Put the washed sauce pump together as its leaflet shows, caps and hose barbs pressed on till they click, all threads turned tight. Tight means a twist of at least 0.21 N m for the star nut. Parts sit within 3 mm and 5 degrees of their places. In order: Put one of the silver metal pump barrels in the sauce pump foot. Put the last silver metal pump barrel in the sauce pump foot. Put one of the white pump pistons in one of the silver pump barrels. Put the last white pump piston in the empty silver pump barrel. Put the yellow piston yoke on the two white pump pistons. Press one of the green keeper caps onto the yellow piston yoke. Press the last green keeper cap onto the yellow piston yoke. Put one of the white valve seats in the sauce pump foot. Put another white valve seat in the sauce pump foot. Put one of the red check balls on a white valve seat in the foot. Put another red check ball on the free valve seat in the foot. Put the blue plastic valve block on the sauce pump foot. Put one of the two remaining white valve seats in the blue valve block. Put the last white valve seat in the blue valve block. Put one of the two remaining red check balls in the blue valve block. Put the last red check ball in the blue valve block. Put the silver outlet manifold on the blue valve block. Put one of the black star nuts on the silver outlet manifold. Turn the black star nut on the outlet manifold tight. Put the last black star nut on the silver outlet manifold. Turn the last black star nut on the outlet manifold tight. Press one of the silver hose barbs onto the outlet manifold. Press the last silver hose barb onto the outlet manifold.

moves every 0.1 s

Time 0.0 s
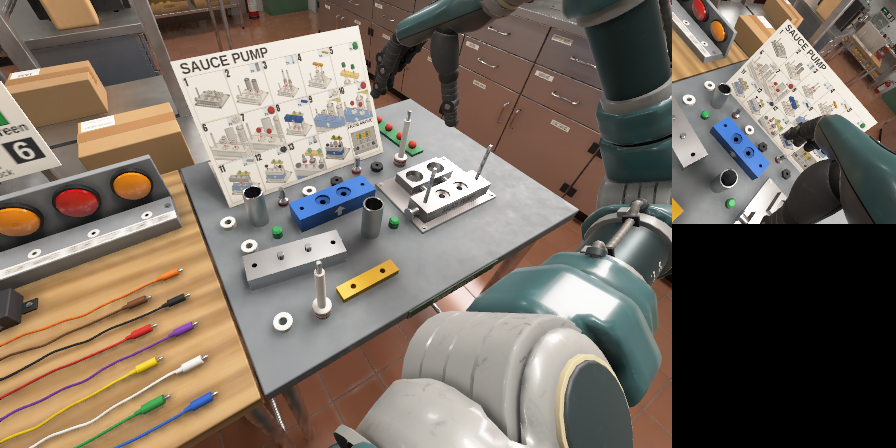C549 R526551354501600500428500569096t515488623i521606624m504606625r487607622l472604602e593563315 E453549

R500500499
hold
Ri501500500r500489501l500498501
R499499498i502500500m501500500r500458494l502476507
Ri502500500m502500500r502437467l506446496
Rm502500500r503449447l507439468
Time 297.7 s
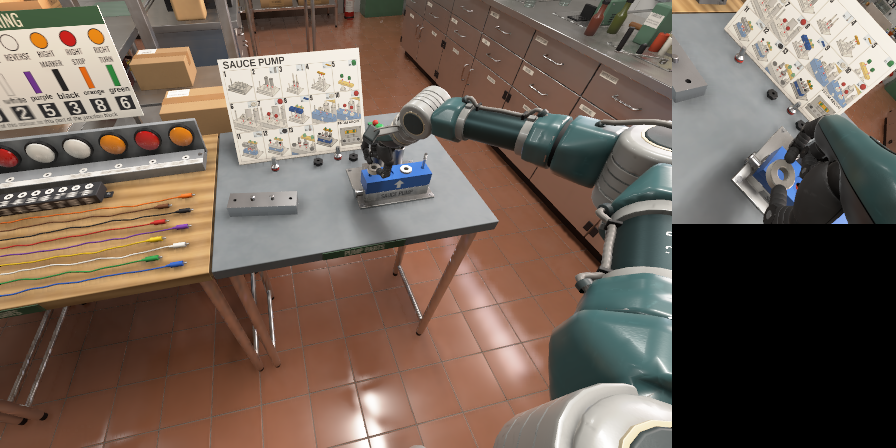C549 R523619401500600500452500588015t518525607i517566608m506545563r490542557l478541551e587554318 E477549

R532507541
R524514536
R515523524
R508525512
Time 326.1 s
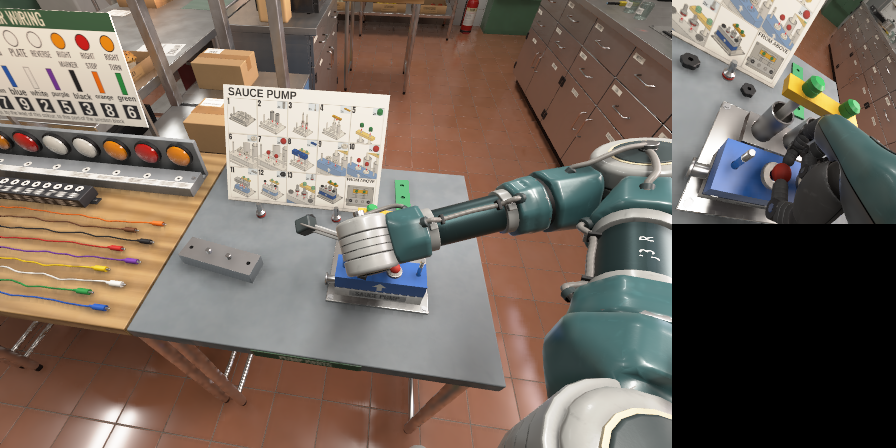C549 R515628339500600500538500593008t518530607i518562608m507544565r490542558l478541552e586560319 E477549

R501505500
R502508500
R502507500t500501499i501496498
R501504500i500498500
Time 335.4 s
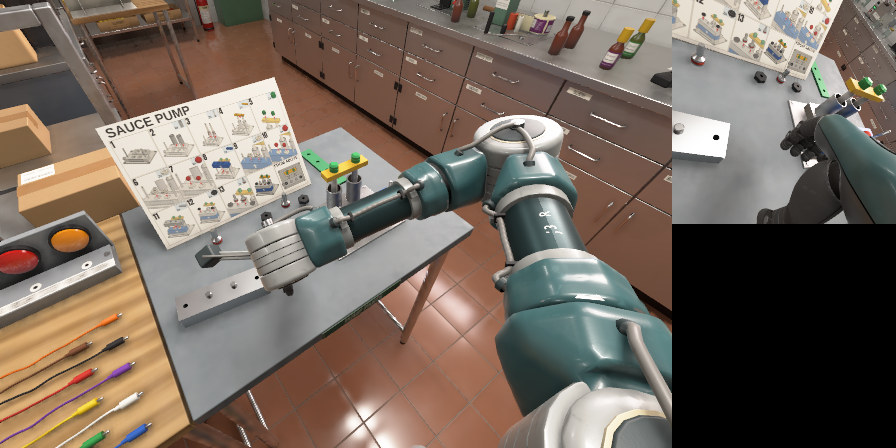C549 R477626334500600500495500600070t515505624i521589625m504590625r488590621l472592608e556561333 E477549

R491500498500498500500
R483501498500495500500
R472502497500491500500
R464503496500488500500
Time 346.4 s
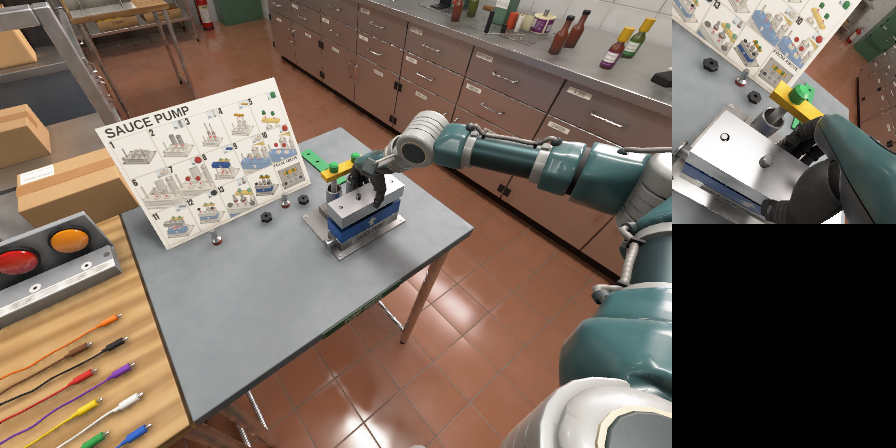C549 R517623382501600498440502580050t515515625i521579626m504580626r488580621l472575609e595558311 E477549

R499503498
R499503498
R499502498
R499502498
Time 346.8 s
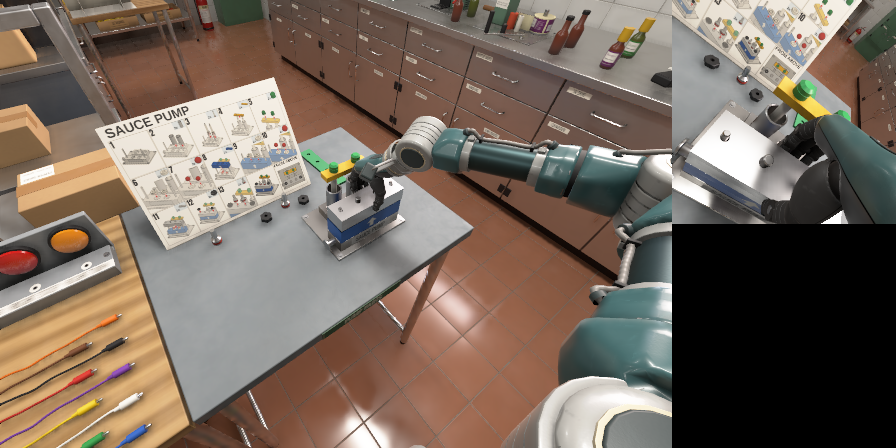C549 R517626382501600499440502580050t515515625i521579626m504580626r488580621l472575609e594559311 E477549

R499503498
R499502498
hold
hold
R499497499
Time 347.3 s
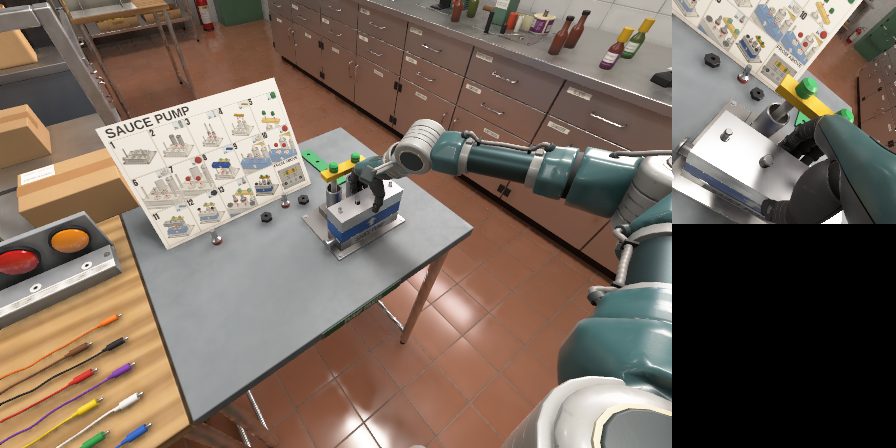C549 R517627382501600499440502580050t515514625i521579626m504579626r488580621l472575609e594560312 E477549

hold
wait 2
R500499498t500524495i499487498m501492498r500497500l501500500
Rt500504500i500498500m500499500r500499500l501500500
Rt500499500i500501500m500501500r500501500l500501500
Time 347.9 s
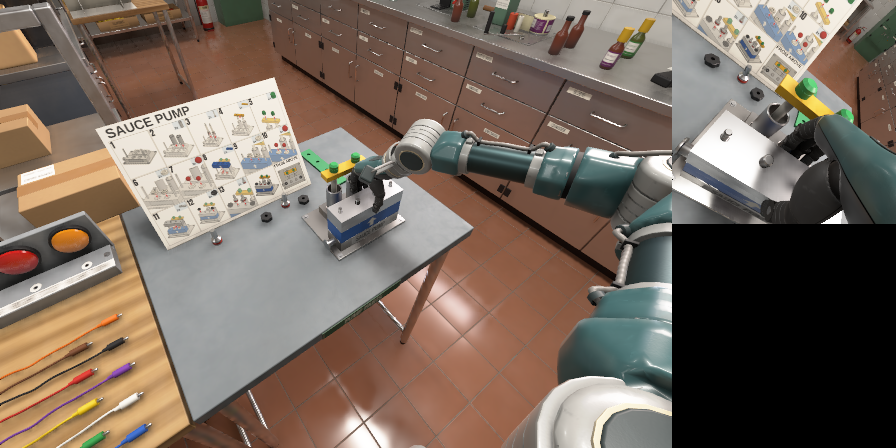C549 R517627382501600499440501580052t515513625i521580626m504580626r488580622l472576609e594560312 E477549

Rt500499500i500501500m500501500r500501500l499502500
Rt500499500i500502500m500502500r500502500l499503500
Rt500498500i500502500m500502500r500503500l500503500
Rt500492500i500507500m500507500r500507500l500510500
R499500499i500508500m500507500r500507500l501508501
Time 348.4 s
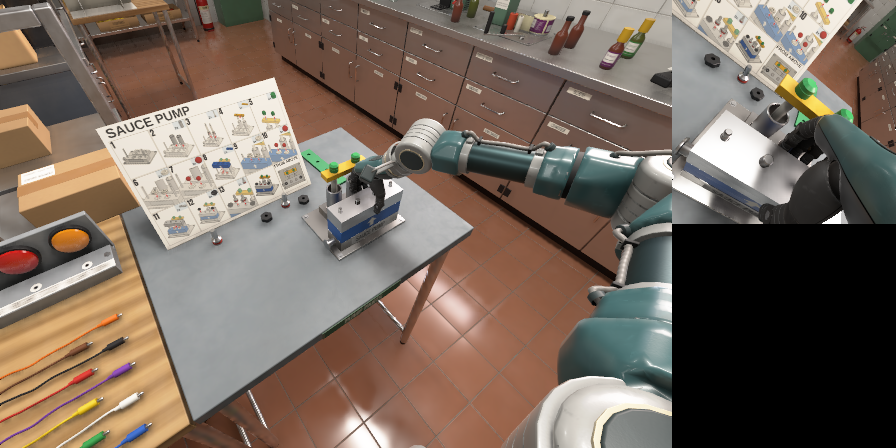C549 R517627382501600499440502580063t515507625i521586626m504586626r488586622l472584609e594560312 E477549

Rt500496500i500505500m500504500r500504500
Ri500499500m500500499r500501500l501502500
Rt500502500r500499500l500502499
Rm500499500
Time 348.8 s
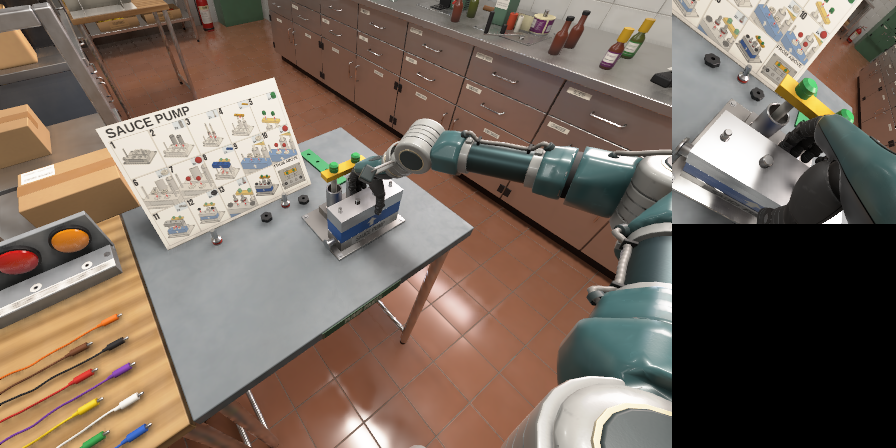C549 R517627383501600498440502580067t515506625i521587626m504587625r488588622l472588610e594560312 E477549

hold
Rl500501500
R500496498
R500489498
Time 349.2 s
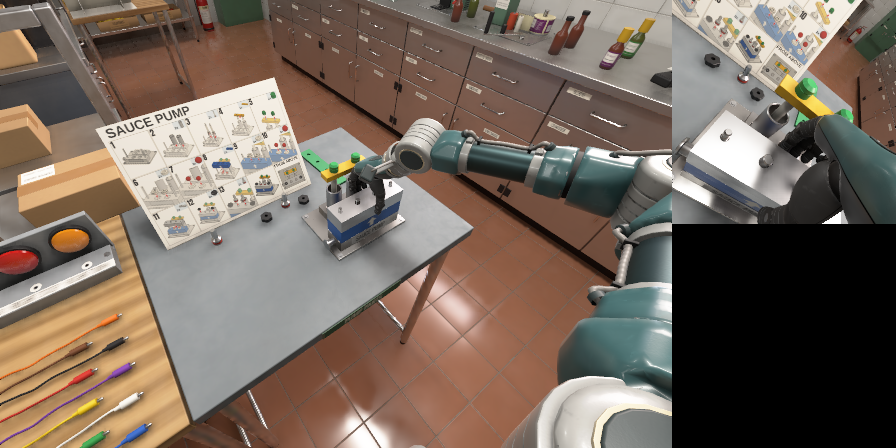C549 R517626382501600498440502580065t515507625i521587626m504587626r488588622l472590609e594560312 E477549

R499477498
R497464499501501500500
R494456501501503500500
R489458504500505500500
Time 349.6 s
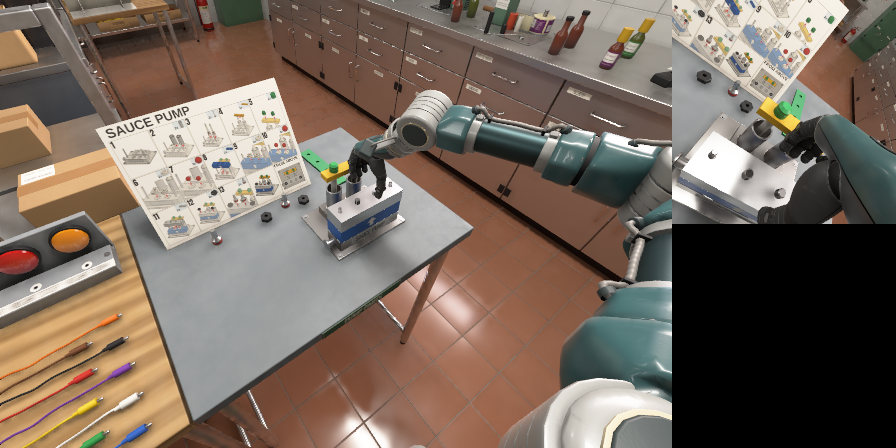C549 R516614383501600500442501581065t515507625i521587626m504587626r488588622l472589609e595557312 E477549

R486465505499507500500
R487475505500506500500
R492484503500504500500
R497492501500502500500
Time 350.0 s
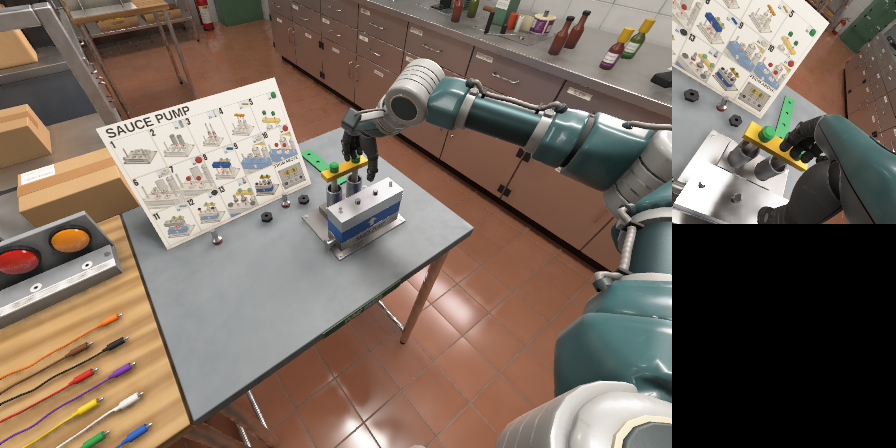C549 R512603385501600499448501586065t515507625i521587626m504587626r488588622l472589609e591555315 E477549

R499497499
hold
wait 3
Rt500499500i500502500
Rt500494500i501508500m501505500r500490499l501496501
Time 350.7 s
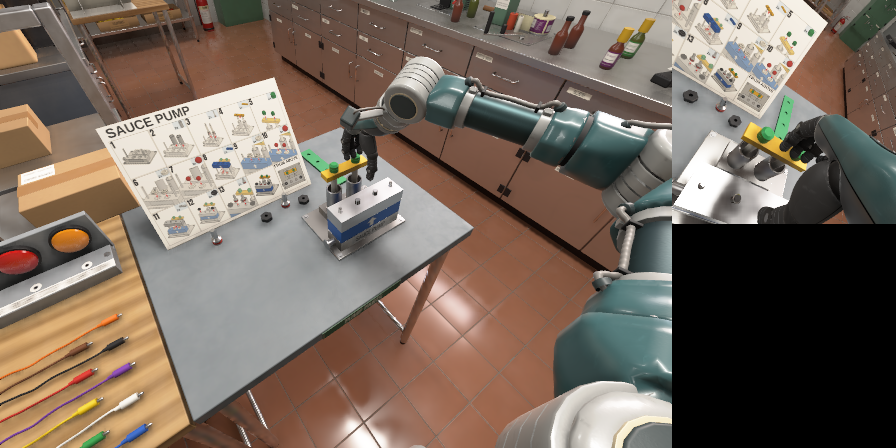C549 R512603386500600499449501586066t515506625i521588626m504587626r488587622l472589609e591555315 E477549

Rt500487499i502511500m501511500r501467485l504472499
Rt500484499i502516499m502516500r502455461l507452480
Rt500487498m502514499r502467453l506457459
Ri501507499r501488464l502480454
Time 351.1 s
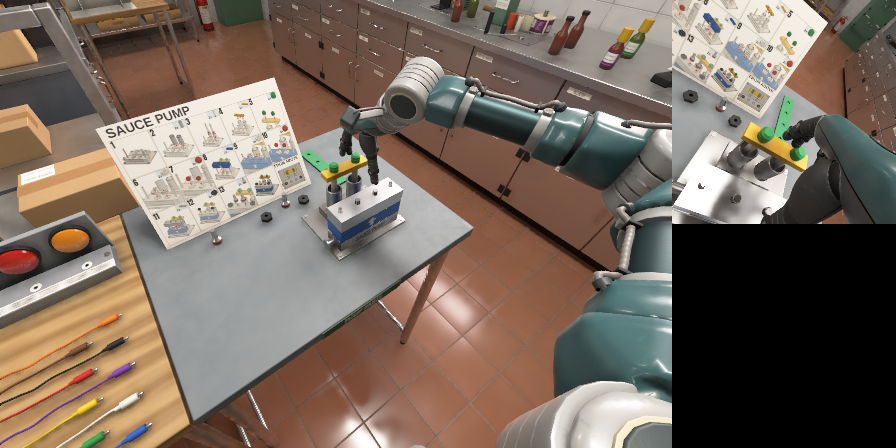C549 R512603386500600499449501586096t515489623i523605624m506604625r490541578l479538580e591555315 E477549

Rm501504500r501498485l500498471
Rt500499500r500499496l500501492
Rr500500498l501500498
Rr500500498l500500498
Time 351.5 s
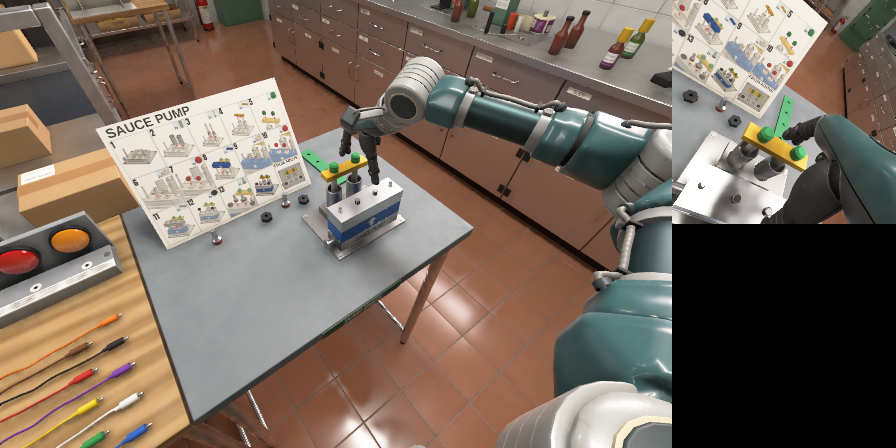C549 R512603386500600499449501586096t515487623i523604625m507607625r490540569l479538562e591555315 E477549

Rt500506502i500498501m500498500r500500497l500501497
R495499501500502500500t500512502i500493501m500492500
R490499504500505500500t500512501i500489500m500488500r500500498e491497508
R482499508500509500500t500511500i500489500m500489500e483497514
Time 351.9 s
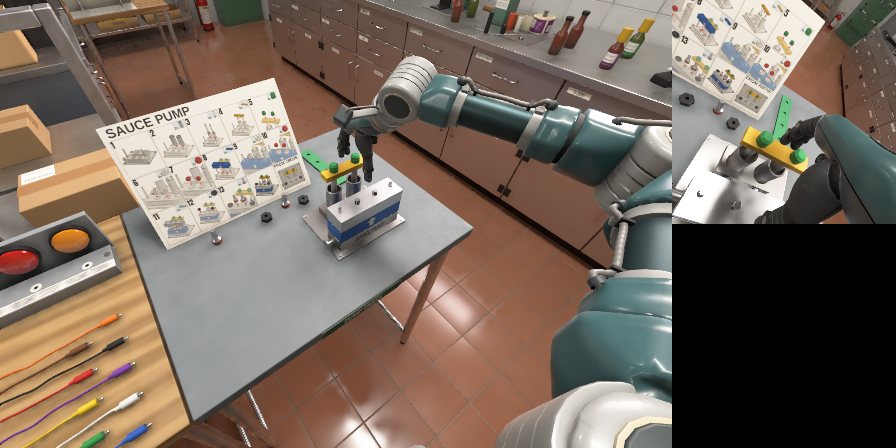C549 R509603387500600499453501588081t515500625i523594626m507597625r490540566l479539560e589555317 E477549

R476499512500513500500t500509499i500491499m500488500e476497518
R471500515500516500500t500510500i500489500m500488500
R469500517501517499500t500513500i500489500m500488500
R468500517501518499500i500490500m500488500
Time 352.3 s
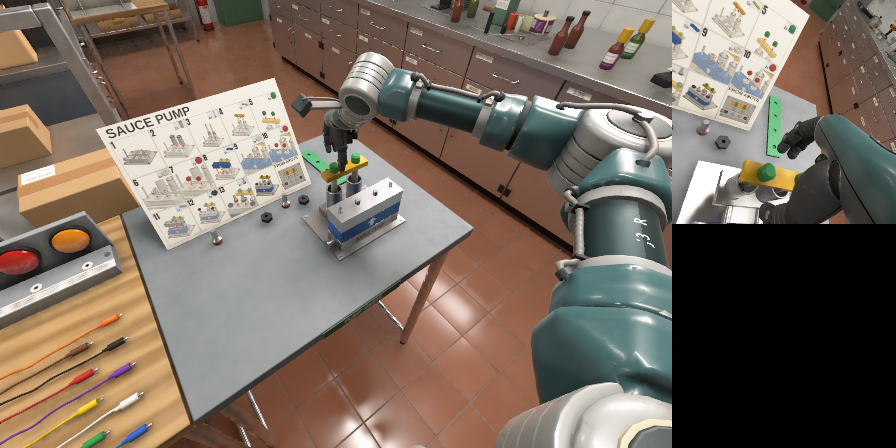C549 R498603394501600499474501596054t515513625i523581626m507582626r490540566l479539560e578554324 E477549

R467500517500518500500t500508499i500497499m500497499r500500499l500500499
R467502517500518500500t500498500i500499500m500499500r501500500l501500500
R468505517500518500500t500499500i500499500m500499500r500500501
R469515516501518499500t501512498i500492499m500491498r500500499l500500499
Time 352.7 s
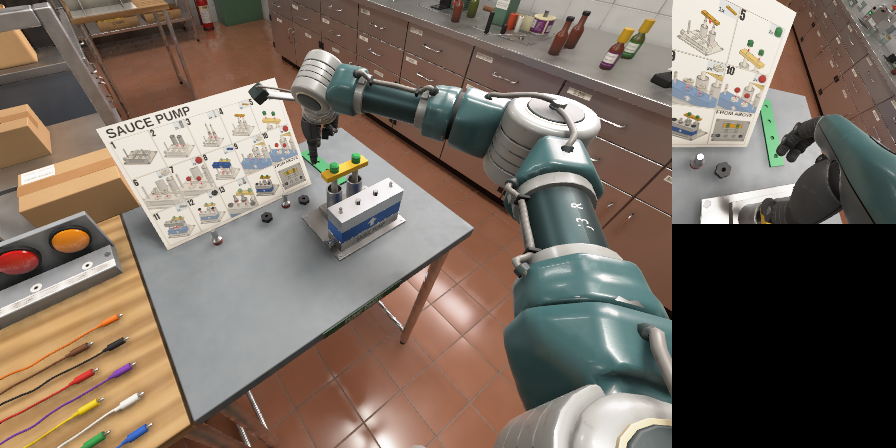C549 R487604401500600499496501600049t515515624i523578625m507579625r491540566l479539559e560554332 E477549

R471526515501517499500t500501500i500499500m500499500r499500500l500500501
R477539511501513500500t500506500i500497500m500497500l499500500e459516507
R485547508500509500500t499495501i500502501m500502501l500500501e469519503
R493550503501505500500
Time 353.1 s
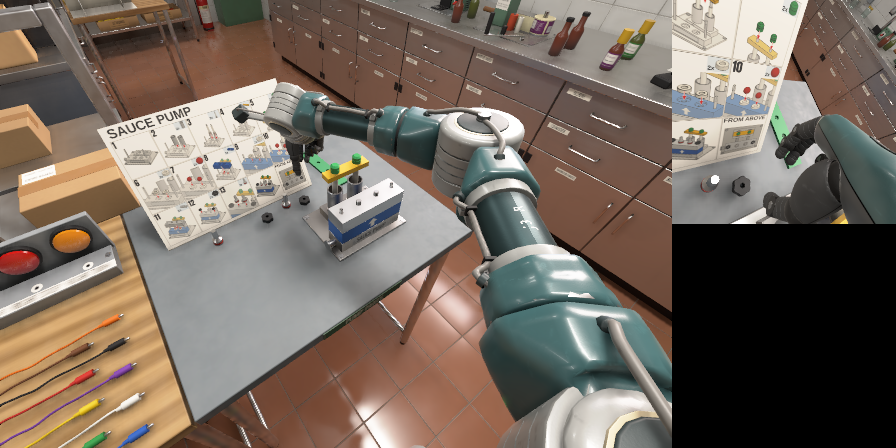C549 R477620407500600499516500599040t515520624i523575625m507575625r490540566l478539560e544559335 E477549

R498548500
R500541499
R500534499
R499525498500500500500
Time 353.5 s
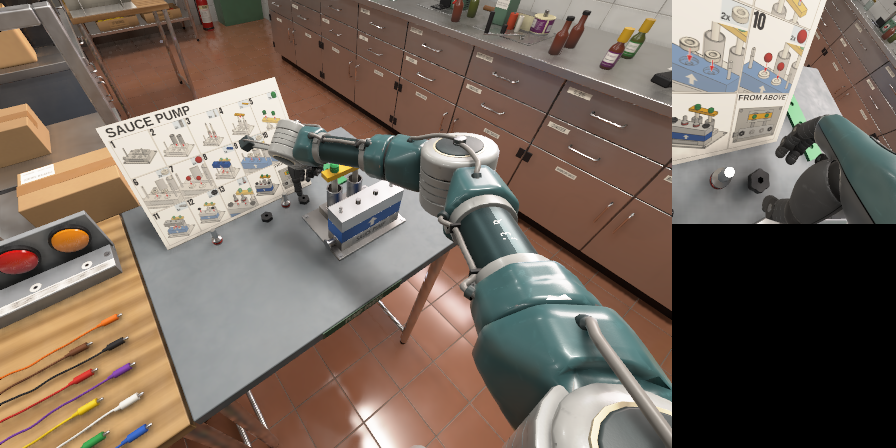C549 R477636407500600500516500599043t515518624i523576626m507576625r490540566l478539560e541568334 E477549

R499517498
R500509498
hold
hold
hold
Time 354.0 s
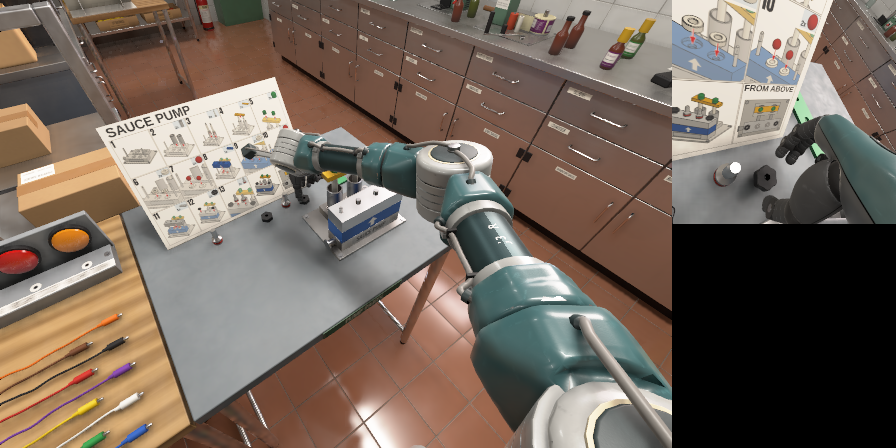C549 R477640407500600500516500599043t515518624i523576626m507576625r490540566l478539560e540571334 E477549

R499505500
R499511502500501500500t500501500i500499500m500499500
R499516502e489506499
R500515501
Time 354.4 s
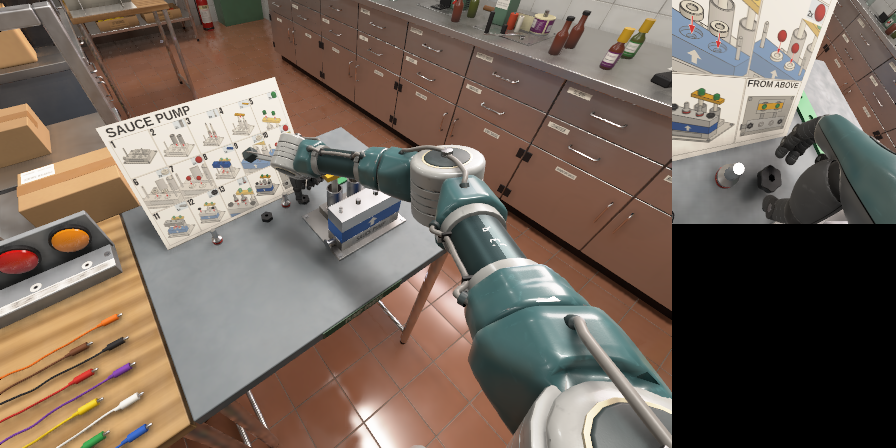C549 R477644408500600500517500599042t515518624i523575626m507575625r490540566l478539560e537572334 E477549

R500512500
R500510498
R500505498
hold
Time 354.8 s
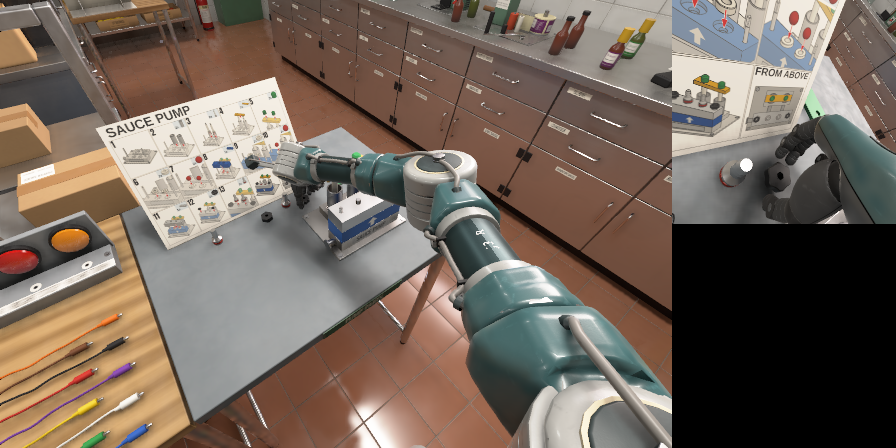C549 R477648408500600500517500599041t515519624i523575626m507575625r490540566l478539560e536574333 E477549

hold
Rt500503500i500497500m500498500
Rt500509500i500491500m500492500
Rt500512500i500487500m500488500
Rt500512500i500487500m500488500
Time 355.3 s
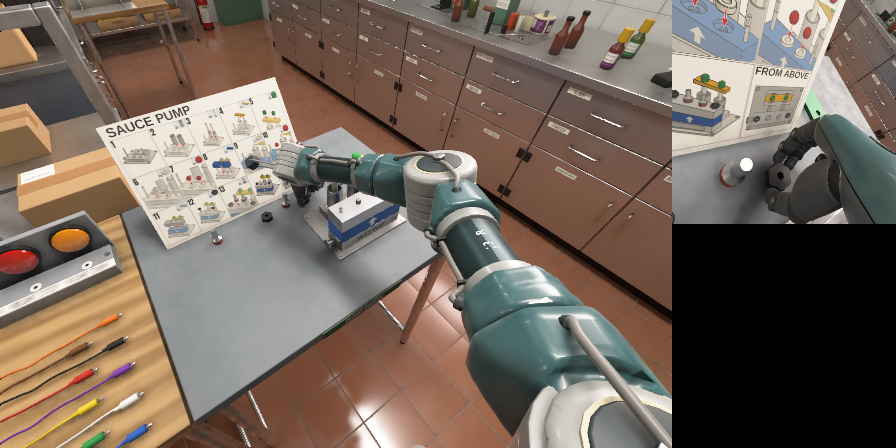C549 R477648408500600500517500599027t515526625i523567626m507568625r490540566l478539560e536574333 E477549

Rt500503500i500498500m500496500
Rt501507497i499497498m500500498r500500499l501500499
Rt502515495i499495497m499498497r500500497l501500497
Rt502518494i499492497m499495497
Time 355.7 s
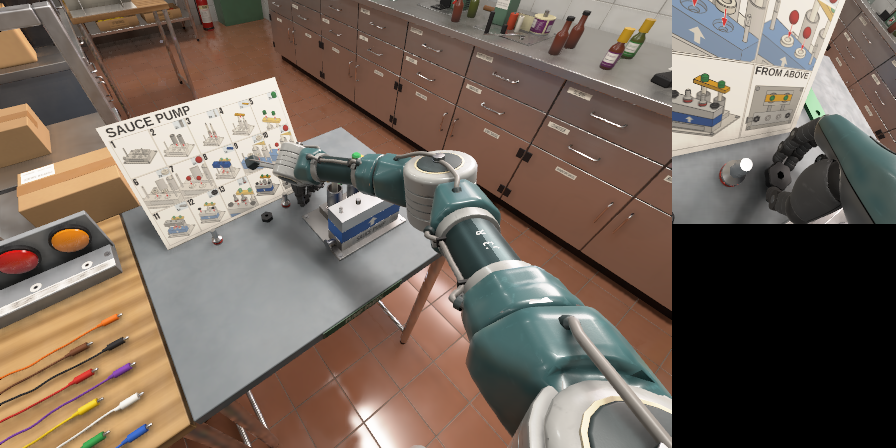C549 R477648408500600500517500599024t515528624i524567626m506566624r490540564l479539558e536574333 E477549

R499498499i499491497r500500497l501500497
R499490499t502515496i498489497m500493498r500500497l501500498
R499480499l501500498
R500466498r500500497l500500498
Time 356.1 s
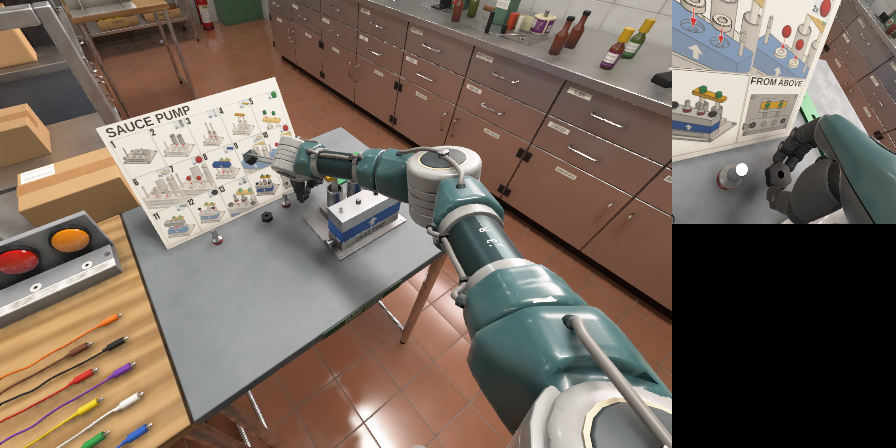C549 R477643408500600500517500599023t515528624i524566625m506566625r490540561l479539555e537573333 E477549

R500456498
R499447499r500501497l500500498e507474504
R499444498e507471503
R502443498500498500500r500501498l500501498
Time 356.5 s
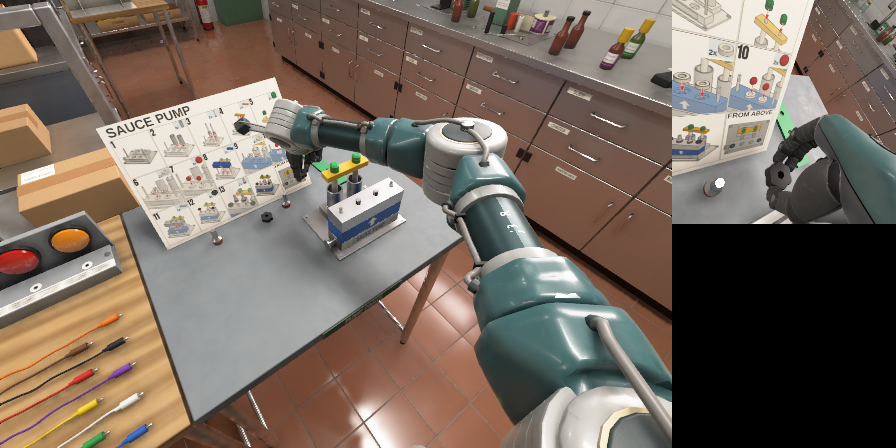C549 R477623408500600501517499599023t515528624i523566625m506565625r490540558l479540553e541563335 E477549

R507444497500496500500
R518448495500492500500
R527454492500488500500r500501499l500501499
R538467491500485500500
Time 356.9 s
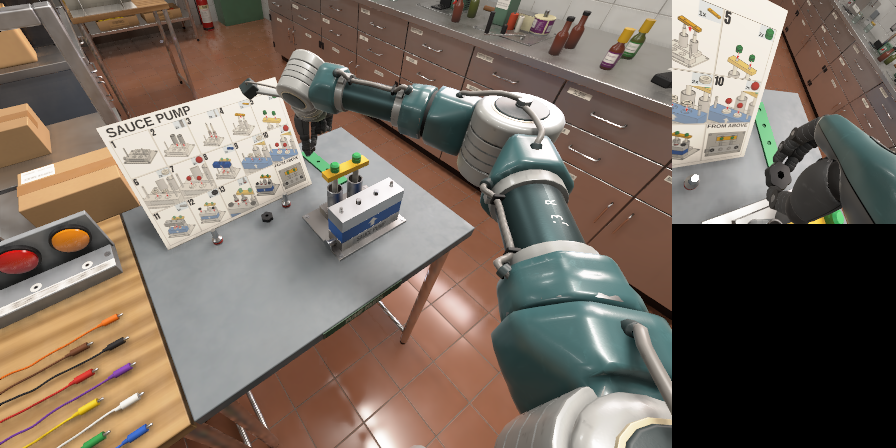C549 R485603406500600500505499600023t515528624i523566625m506565625r490541557l478541552e552554334 E477549

R543479490500483500500
R546491490500481500500r500501499
R545496490501481500500
R545499489501481500500
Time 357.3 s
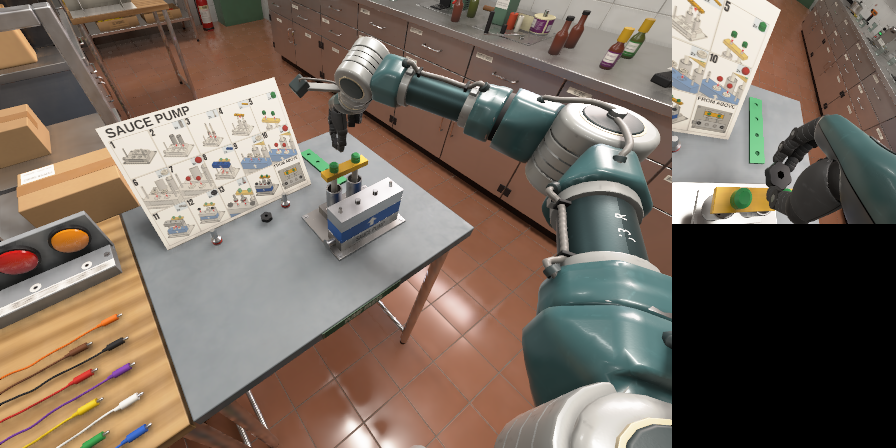C549 R503600403500600501479499598023t515528624i523566625m506565625r490542556l478541551e572554327 E477549

R545499489500481500500e543498476
R546500489500481500500e539497475
R545502490500482500500
R543510490500482500500
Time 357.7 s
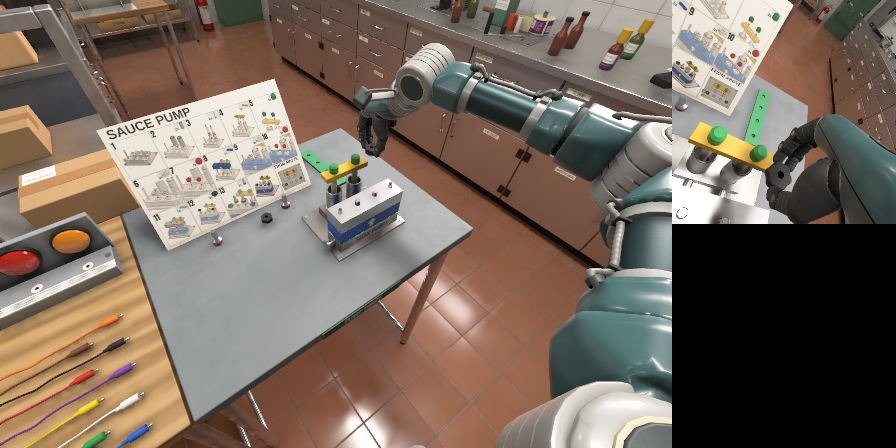C549 R522602399500600500455500589023t515528624i523566625m506565625r490542556l478541551e588554317 E477549

R539517491501484500500
R529524493501488500500
R517526495500493500500
R507522497500496500500
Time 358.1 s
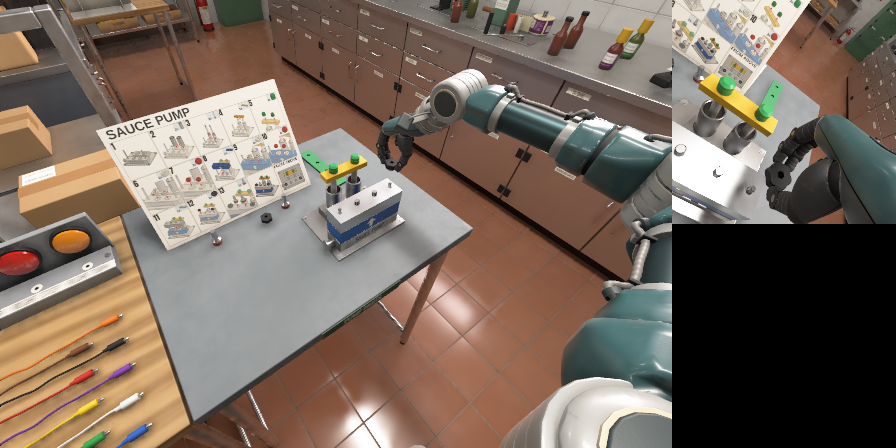C549 R532612397500600500442500581023t515528624i523566625m506565625r490542556l478541551e595557311 E477549

R502516498
R501508498
hold
hold
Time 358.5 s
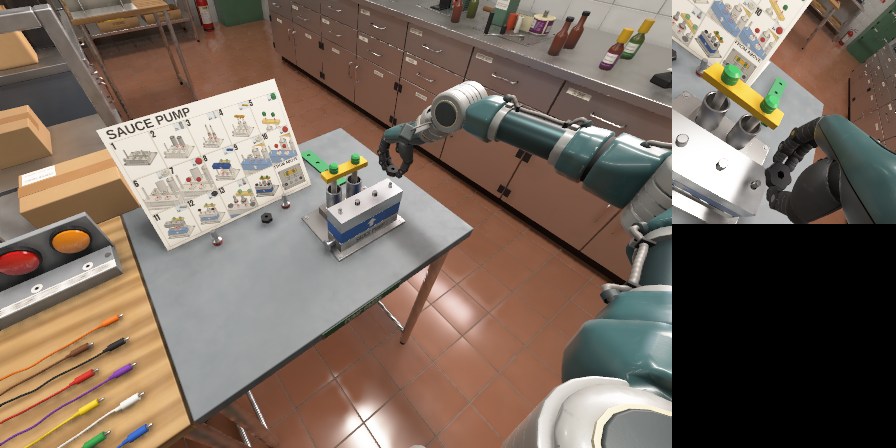C549 R533615396500600501441500581023t515528624i523566625m506565625r490542556l478541551e596558310 E477549

hold
hold
R498500497
R498501496
R499502494
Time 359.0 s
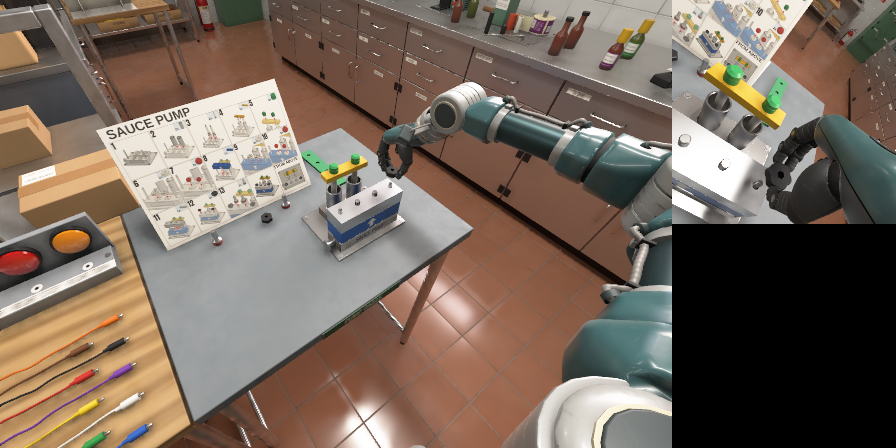C549 R532615396500600501441500581023t515528624i523566625m506565625r490542556l478541551e596559310 E477549

R499501494
R499501494
R498501495
R499502495
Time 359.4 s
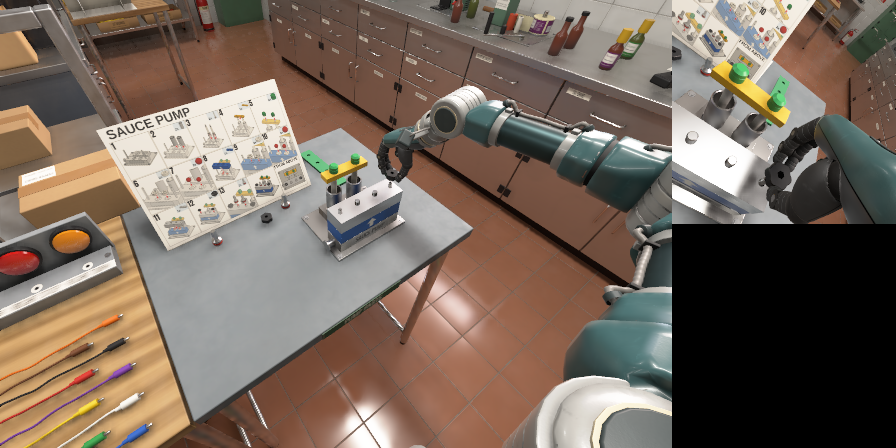C549 R532616394500600501441500581023t515528624i523566625m506565625r490542556l478541551e597559309 E477549

R499502495
R499502496
R499502497
R499502498
